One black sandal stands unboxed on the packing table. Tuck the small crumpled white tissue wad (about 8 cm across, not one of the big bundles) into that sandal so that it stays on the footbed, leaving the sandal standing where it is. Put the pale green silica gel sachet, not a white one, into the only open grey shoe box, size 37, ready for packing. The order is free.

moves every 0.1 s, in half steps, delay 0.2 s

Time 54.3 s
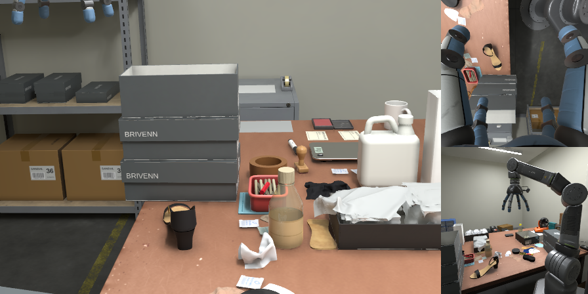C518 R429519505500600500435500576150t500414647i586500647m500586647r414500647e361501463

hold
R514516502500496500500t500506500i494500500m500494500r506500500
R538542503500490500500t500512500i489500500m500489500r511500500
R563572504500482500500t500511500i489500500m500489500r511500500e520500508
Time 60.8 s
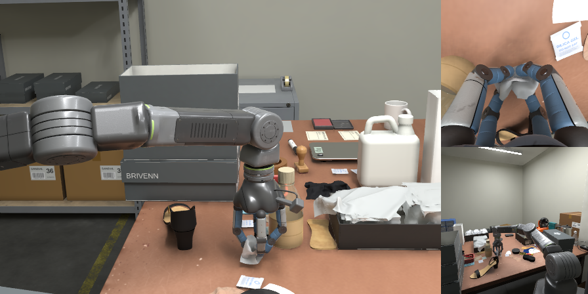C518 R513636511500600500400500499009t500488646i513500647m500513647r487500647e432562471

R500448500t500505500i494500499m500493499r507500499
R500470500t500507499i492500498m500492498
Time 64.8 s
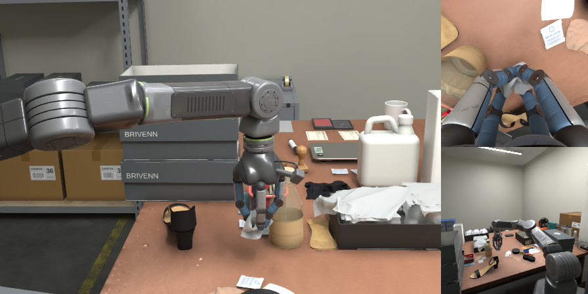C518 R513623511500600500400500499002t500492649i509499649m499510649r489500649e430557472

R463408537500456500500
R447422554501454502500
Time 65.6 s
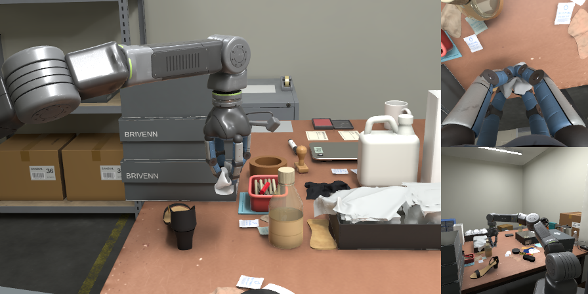C518 R499604525500600500410500457002t500492649i509499649m500510649r489501649e425544471

R414500586501452502500
R416512586501452502500e497488515
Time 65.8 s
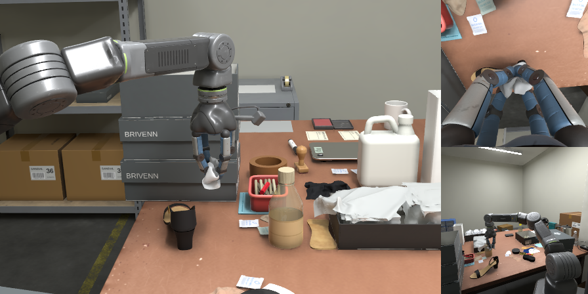C518 R490604534500600500418500443002t500492649i509499649m500510649r489501649e424542471

R418530582501454502500
R428558570500466500500
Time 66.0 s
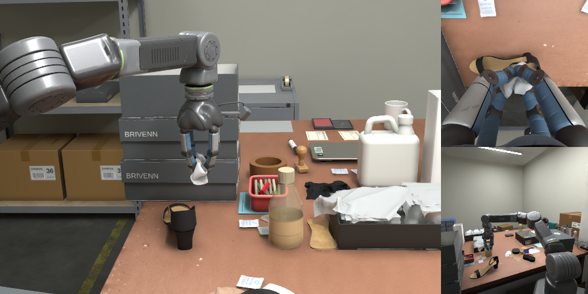C518 R483604541500600500427500432002t500492649i509499649m500510649r489501649e423540471

R441582557500478500500
R459592539
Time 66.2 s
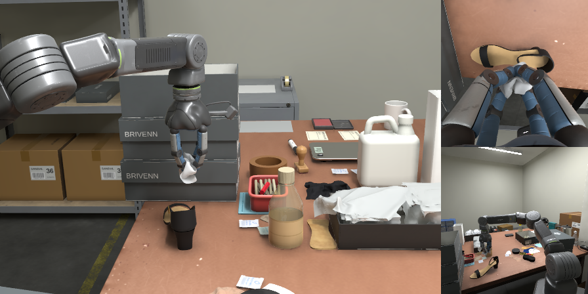C518 R477606547500600500436500423002t500492649i509499649m500510649r489501649e423540473

R476588523
R488562511
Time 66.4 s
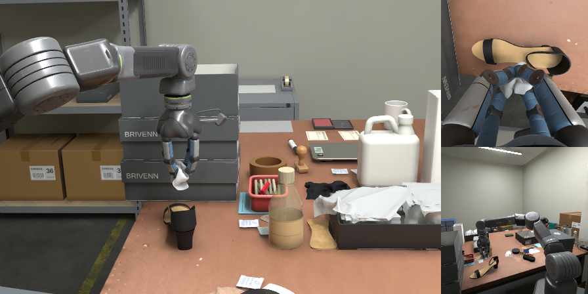C518 R473611551500600500440500420002t500492649i509499649m500510649r489501649e424541474

hold
hold
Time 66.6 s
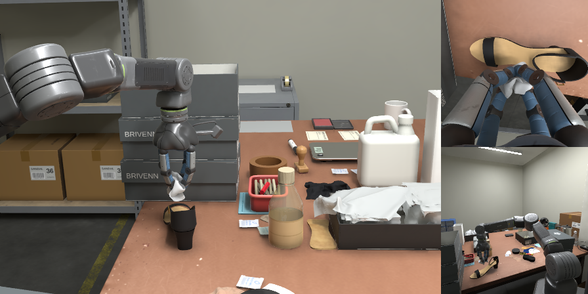C518 R470620554500600500441500419002t500492649i509499649m500510649r489501649e425543474

hold
hold
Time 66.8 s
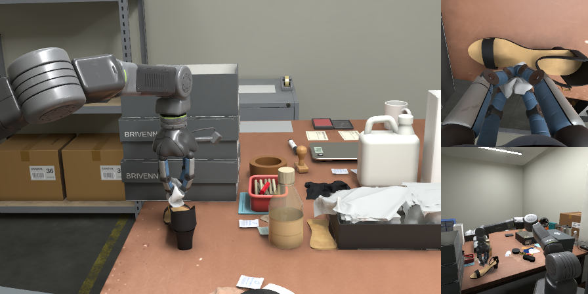C518 R470623554500600500441500419002t500492649i509499649m500510649r489501649e426545475

hold
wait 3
R504522503
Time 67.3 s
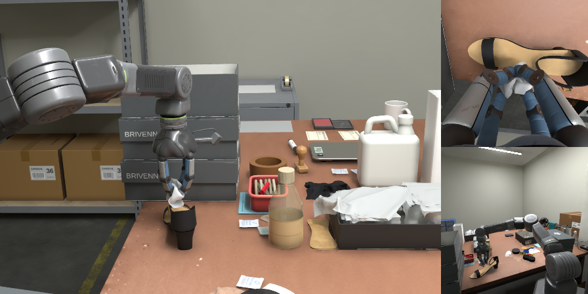C518 R470623554500600500441500419002t500492649i509499649m500510649r489501649e426545475

R507544505
R507560510
R506558512500498500500e514524518
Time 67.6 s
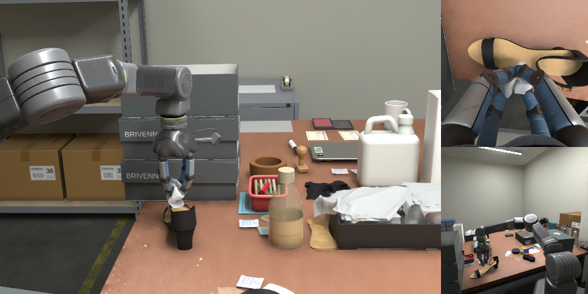C518 R470623554500600500441500419002t500492649i509499649m500510649r489501649e426545475

R504548516
R500536518
